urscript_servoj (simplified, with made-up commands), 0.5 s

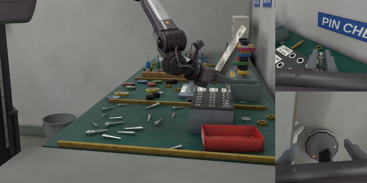R joints -8 1 -2 112 3 -104 24, 403 -215 1004, 0 0 -100, -41 -91 0, 110. L joints 73 62 -115 72 -45 -68 -6, 498 660 1065, 24 92 -31, 97 -26 -1, 17. Torso joints 945. Base. Camera 1348 -226 1311, -83 51 -23, 53 85 -1
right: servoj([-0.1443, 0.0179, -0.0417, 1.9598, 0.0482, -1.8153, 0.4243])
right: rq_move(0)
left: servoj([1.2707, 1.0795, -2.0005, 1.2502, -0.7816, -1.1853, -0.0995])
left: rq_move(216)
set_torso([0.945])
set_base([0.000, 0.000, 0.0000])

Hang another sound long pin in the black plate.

left: servoj([1.1867, 1.0059, -2.0002, 1.1572, -0.7293, -1.1662, -0.0791])
left: rq_move(255)
set_base([0.000, 0.000, -0.0004])
